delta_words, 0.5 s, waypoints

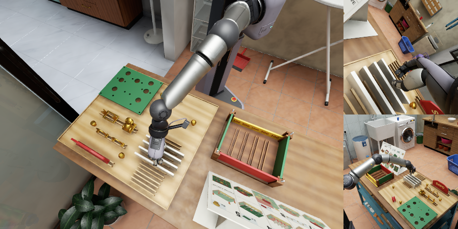R -57 639 174, 2 100 0, -27 0 -96, 15, tips 13 26 105, 20 53 105, 6 53 105, -9 33 55. Base. Camera 748, -2 88 48, 100 3 0

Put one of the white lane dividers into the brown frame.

R left 37 down 26 near 13 cw 14t500500500i500500500m500500500r500500499 B500500500
